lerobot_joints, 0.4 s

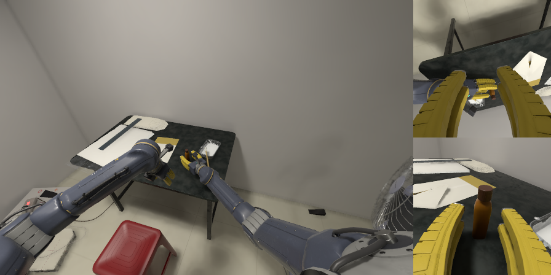R joints 27 9 -20 58 -119 3 -47, 826 -181 46, 96 23 -17, 24 -97 0, 57. L joints 58 17 -68 104 82 -113 -113, 596 -18 187, 34 -16 -93, 68 72 12, 48. Camera 101 -31 768, 74 -28 -62, -36 -93 0
{"right_j1.pos": 27.4, "right_j2.pos": 8.9, "right_j3.pos": -19.9, "right_j4.pos": 57.7, "right_j5.pos": -118.8, "right_j6.pos": 3.1, "right_j7.pos": -46.5, "right_grip.pos": 52, "left_j1.pos": 57.7, "left_j2.pos": 16.9, "left_j3.pos": -68.2, "left_j4.pos": 104.2, "left_j5.pos": 81.8, "left_j6.pos": -113.4, "left_j7.pos": -113.1, "left_grip.pos": 44}

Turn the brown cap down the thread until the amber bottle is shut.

{"right_j1.pos": 20.2, "right_j2.pos": 3.9, "right_j3.pos": -6.0, "right_j4.pos": 69.5, "right_j5.pos": -134.1, "right_j6.pos": 15.9, "right_j7.pos": -49.0, "right_grip.pos": 51, "left_j1.pos": 57.7, "left_j2.pos": 16.9, "left_j3.pos": -68.2, "left_j4.pos": 104.2, "left_j5.pos": 81.8, "left_j6.pos": -113.4, "left_j7.pos": -113.1, "left_grip.pos": 43}
